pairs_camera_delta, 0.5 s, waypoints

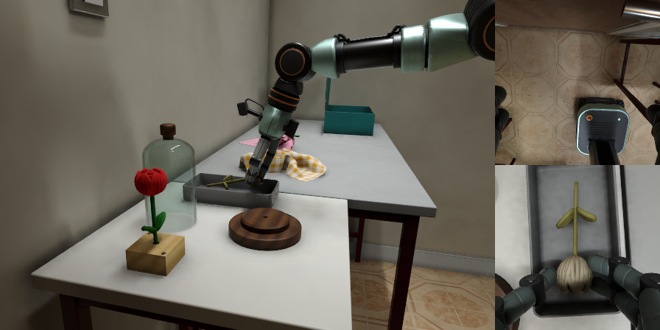R 15 17 735, -33 88 33, 26 -25 93, 28, tips 0 -27 145, 12 17 146, -12 19 146. L -255 6 71, -2 96 26, 23 -25 94, 126, tips 0 75 145, 12 -74 147, -12 -74 147. Camera 1073, 2 -96 -27

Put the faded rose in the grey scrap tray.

R: position x=-2 y=+18 z=+3 grip=-15 thumb thumb_x=+0 thumb_y=+2 thumb_z=+0 index index_x=+0 index_y=-1 index_z=+0 middle middle_x=+0 middle_y=-3 middle_z=-1 | L: rotation rx=+0.1 ry=+0.0 rz=+0.0
